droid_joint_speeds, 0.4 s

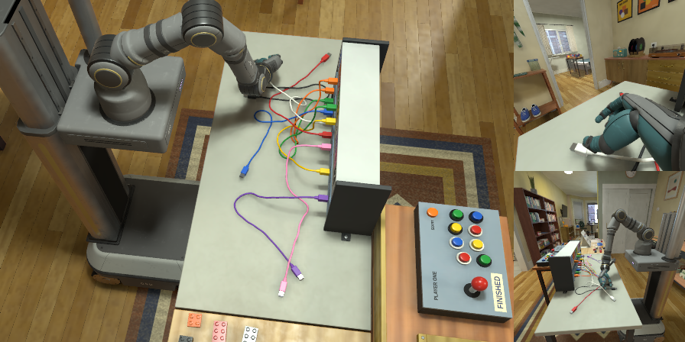R joints -2 53 16 113 -73 -44 77, 385 295 71, -39 69 -61, 87 49 0, 17, tips 13 19 105, 13 60 105, 5 36 63. Torso joints 583. Base. Camera 491 -824 1262, -6 51 -86, 99 12 0

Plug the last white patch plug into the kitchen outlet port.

[-0.01, 0.06, -0.01, -0.05, -0.02, 0.00, -0.01, 0.79, 0.000, 0.000, 0.000, 0.000, 0.000, 0.000, 0.000, 0.000, 0.000, 0.000, 0.000, 0.000, 0.000]
